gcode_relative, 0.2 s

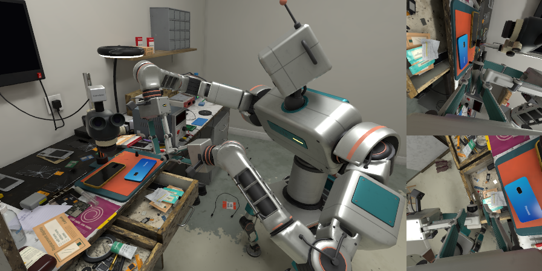R 724 -91 263, -6 35 -93, 56 -76 -33, 48. L 692 -89 232, 46 -82 -34, 16 -30 94, 15. Camera 894 608 654, -39 -82 -43, -91 41 3

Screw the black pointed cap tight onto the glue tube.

T1 G91 G1 X0.8 Y-25.9 Z-6.2 A-2.3 B-1.5 C6.3 S46.6
T2 G91 G1 X0.0 Y0.0 Z0.0 A0.0 B0.0 C0.0 S12.8
